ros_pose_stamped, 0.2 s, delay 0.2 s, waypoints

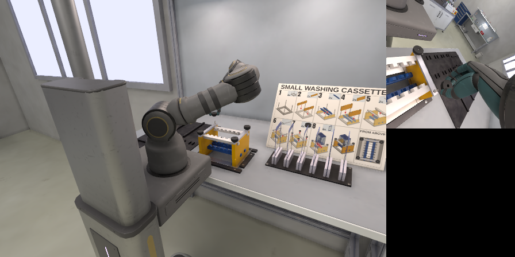R 425 24 164, 0 0 -100, -41 91 0, 19, tips 13 24 106, 19 56 105, 4 56 105. Base. Camera -394 -447 502, 74 54 -40, 56 -82 -8
pose: {position: {x: 0.4251, y: 0.0244, z: 0.1637}, orientation: {x: 0.208, y: -0.978, z: 0.000, w: 0.001}}
gripper: {position: 0.0195}
thumb: {thumb_x: 0.0129, thumb_y: 0.0239, thumb_z: 0.1057}
index: {index_x: 0.0188, index_y: 0.0563, index_z: 0.1053}
middle: {middle_x: 0.0042, middle_y: 0.0556, middle_z: 0.1054}
base: {forward: 0.0000, left: 0.0000, turn_left: 0.000}

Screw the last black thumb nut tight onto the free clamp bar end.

pose: {position: {x: 0.4246, y: 0.0255, z: 0.1464}, orientation: {x: 0.201, y: -0.980, z: 0.000, w: 0.001}}
gripper: {position: 0.0056}
thumb: {thumb_x: 0.0151, thumb_y: 0.0454, thumb_z: 0.0991}
index: {index_x: 0.0171, index_y: 0.0432, index_z: 0.1010}
middle: {middle_x: 0.0043, middle_y: 0.0494, middle_z: 0.1031}
base: {forward: -0.0003, left: -0.0008, turn_left: 0.000}
